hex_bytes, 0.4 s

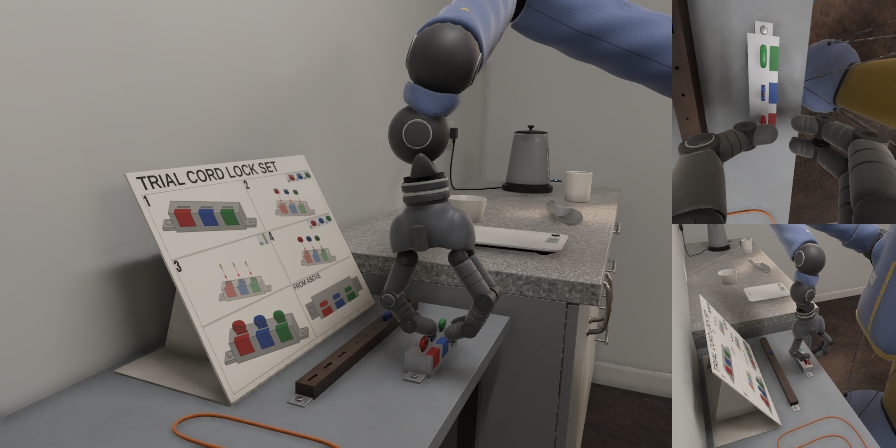R 144 280 712, 15 99 -8, 88 -17 -45, 13, tips 0 -19 159, 15 17 160, -15 17 160. Camera 334, 0 18 98, 100 -1 0

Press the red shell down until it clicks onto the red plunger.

7FF7FE833800800800E97800800800800800800800800800
